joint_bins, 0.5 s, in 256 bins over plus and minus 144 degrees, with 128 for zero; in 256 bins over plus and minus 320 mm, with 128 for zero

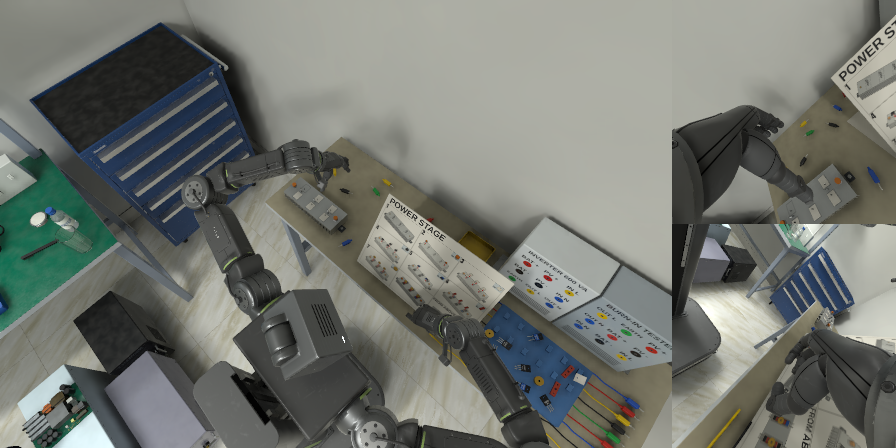R joints 100 60 -111 129 108 -44 -49, 368 -113 97, 13 3 -99, -23 97 0, 18, tips 14 18 90, 14 60 92, 6 37 62, -8 34 55, -18 32 50. L joints 144 79 -116 119 89 -81 40, 448 330 313, 0 0 -100, -100 0 0, 81, tips 13 10 103, 18 -89 104, 3 -90 105, -11 -90 102, -24 -88 86. Torso joints 680. Base. Camera 67 -177 1211, 27 39 -88, 74 -67 -7

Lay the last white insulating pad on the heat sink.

128 128 128 128 128 128 128 57 128 128 128 128 128 128 128 128 128 128 128 128 128 128 128 128 128 128 128 128 128 128 255 128 128 128 128 128 128 128 128 128 128 128 128 128 128 128 128 132 81 129
